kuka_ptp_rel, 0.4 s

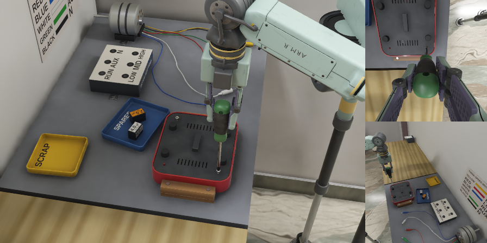R joints -96 111 57 118 54 105 73, 520 162 225, 0 0 -100, -96 28 0, 31. Torso joints 585. Base. Camera 659 885 886, -6 -73 -68, -100 8 0

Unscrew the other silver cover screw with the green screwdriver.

PTP_REL {A1 -0.49, A2 0.59, A3 0.26, A4 -0.08, A5 -0.53, A6 -0.14, A7 -45.94}
GRIP(0.2)
